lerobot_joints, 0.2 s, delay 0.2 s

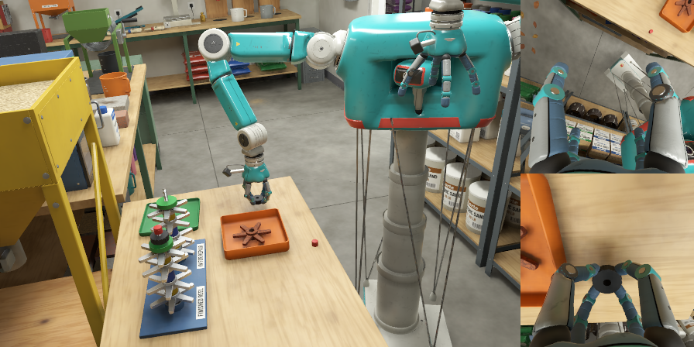R joints 21 99 -81 126 52 -38 -100, 177 -480 888, 1 -1 -100, -89 46 -1, 30, tips 0 -23 122, 22 0 122, 0 21 123, -21 0 123. L joints 111 24 -68 75 -70 101 -13, 418 -18 1305, 0 0 -100, 0 -100 0, 126, tips 0 73 123, 73 0 123, 0 -73 123, -73 0 123. Torso joints 593. Base. Camera 1358 -209 1597, -87 -19 -46, -17 98 -8
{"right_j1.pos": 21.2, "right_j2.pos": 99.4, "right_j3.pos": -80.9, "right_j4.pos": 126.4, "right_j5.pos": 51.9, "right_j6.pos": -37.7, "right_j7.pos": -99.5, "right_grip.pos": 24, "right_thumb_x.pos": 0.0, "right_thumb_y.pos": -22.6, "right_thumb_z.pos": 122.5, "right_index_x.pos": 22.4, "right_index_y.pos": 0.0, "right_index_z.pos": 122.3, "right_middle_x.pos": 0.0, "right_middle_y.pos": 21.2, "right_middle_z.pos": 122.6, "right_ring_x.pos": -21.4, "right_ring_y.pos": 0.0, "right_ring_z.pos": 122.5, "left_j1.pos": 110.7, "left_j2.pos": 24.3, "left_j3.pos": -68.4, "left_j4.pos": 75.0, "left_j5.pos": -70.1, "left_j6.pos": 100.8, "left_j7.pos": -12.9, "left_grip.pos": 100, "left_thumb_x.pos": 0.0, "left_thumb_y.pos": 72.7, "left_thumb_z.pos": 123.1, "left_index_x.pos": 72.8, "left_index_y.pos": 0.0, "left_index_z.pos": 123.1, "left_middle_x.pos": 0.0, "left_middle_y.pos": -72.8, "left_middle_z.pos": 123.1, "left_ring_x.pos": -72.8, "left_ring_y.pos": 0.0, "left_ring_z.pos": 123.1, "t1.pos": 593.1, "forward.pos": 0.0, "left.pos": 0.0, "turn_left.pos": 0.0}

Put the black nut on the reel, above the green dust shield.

{"right_j1.pos": 29.6, "right_j2.pos": 106.1, "right_j3.pos": -76.8, "right_j4.pos": 124.5, "right_j5.pos": 74.4, "right_j6.pos": -42.1, "right_j7.pos": -114.6, "right_grip.pos": 13, "right_thumb_x.pos": 0.0, "right_thumb_y.pos": -6.8, "right_thumb_z.pos": 115.1, "right_index_x.pos": -0.6, "right_index_y.pos": 0.0, "right_index_z.pos": 111.2, "right_middle_x.pos": 0.0, "right_middle_y.pos": -2.6, "right_middle_z.pos": 110.2, "right_ring_x.pos": 2.4, "right_ring_y.pos": 0.0, "right_ring_z.pos": 110.2, "left_j1.pos": 110.7, "left_j2.pos": 24.3, "left_j3.pos": -68.4, "left_j4.pos": 75.0, "left_j5.pos": -70.1, "left_j6.pos": 100.8, "left_j7.pos": -12.8, "left_grip.pos": 100, "left_thumb_x.pos": 0.0, "left_thumb_y.pos": 72.7, "left_thumb_z.pos": 123.1, "left_index_x.pos": 72.8, "left_index_y.pos": 0.0, "left_index_z.pos": 123.1, "left_middle_x.pos": 0.0, "left_middle_y.pos": -72.8, "left_middle_z.pos": 123.1, "left_ring_x.pos": -72.8, "left_ring_y.pos": 0.0, "left_ring_z.pos": 123.1, "t1.pos": 593.1, "forward.pos": 0.1, "left.pos": 0.0, "turn_left.pos": 0.0}
